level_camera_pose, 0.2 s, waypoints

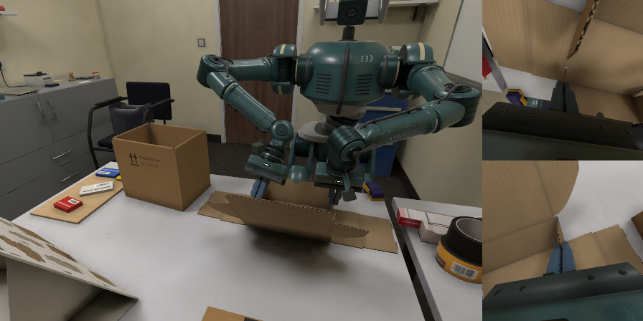R 26 414 597, -40 78 -48, -86 -14 49, 3. L 244 414 605, 10 93 34, -95 0 30, 3. Base. Camera 478, -1 43 90, 100 2 0
R506604399460578452414486549003 L561604401510593534405500530003 B500500500

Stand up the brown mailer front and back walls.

R508608403464580451414493551000 L560607399506598518404500529000
